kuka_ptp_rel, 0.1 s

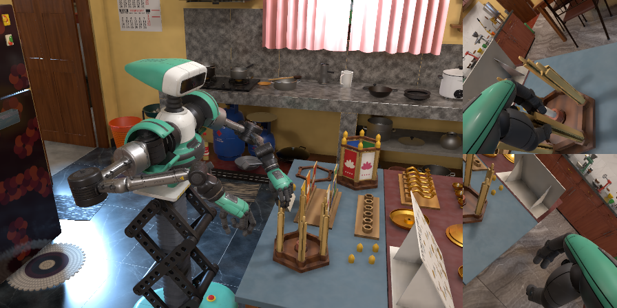R joints 101 104 -88 122 92 -63 3, 397 -401 331, 0 0 -100, 96 26 0, 34, tips 15 22 124, 24 71 125, 6 72 125, -10 40 66, -21 39 60. L joints 53 41 -65 119 39 -63 26, 447 10 195, 14 -1 -99, -70 71 -11, 16, tips 17 -32 124, 21 -65 126, 4 -62 128, -10 -41 66, -22 -39 60. Torso joints 315. Base. Camera 713 -1379 1031, -29 87 -40, 95 31 -2

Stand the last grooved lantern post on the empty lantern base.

R: GRIP(34.7)
L: PTP_REL {A1 -0.05, A2 0.04, A3 -0.02, A4 -0.02, A5 -0.03, A6 0.08, A7 -0.02}
L: GRIP(1.4)
